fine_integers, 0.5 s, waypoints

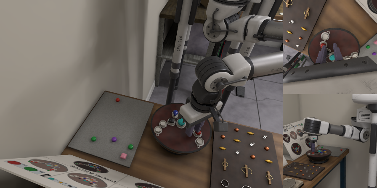R 631 -21 103, 0 1 -100, 73 -69 0, 22. Camera 994 -75 590, -67 -22 -71, -32 95 1
63092,-2114,10342,-28788,-12409,-82,2241

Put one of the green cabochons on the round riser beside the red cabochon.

68221,-15606,10059,-30846,-5727,-20,2840
